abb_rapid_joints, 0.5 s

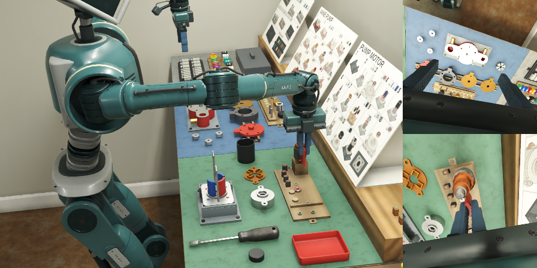R joints 98 23 -114 60 107 -75 127, 596 -191 107, 0 0 -100, 100 -7 0, 8. L joints 0 116 18 120 -59 91 -146, 327 349 302, 0 0 -100, 0 100 0, 110. Torso joints 428. Base. Camera 153 -1460 845, 10 89 -45, 98 -15 -8
T_ROB_R: MoveAbsJ [97.7,23.4,-114.2,60.2,107.0,-75.4,127.4], vmax, fine, tool0;
T_ROB_R: g_MoveTo 7.6;
T_ROB_L: MoveAbsJ [-0.2,116.4,17.7,119.9,-58.7,90.7,-145.7], vmax, fine, tool0;
T_ROB_L: g_MoveTo 110.0;
Set_torso [428.4];
Set_base [0.0,0.0,0.0];

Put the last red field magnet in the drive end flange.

T_ROB_R: MoveAbsJ [104.8,29.3,-111.3,71.6,106.5,-81.4,119.7], vmax, fine, tool0;
T_ROB_R: g_MoveTo 5.4;
Set_base [-0.1,-0.2,0.0];
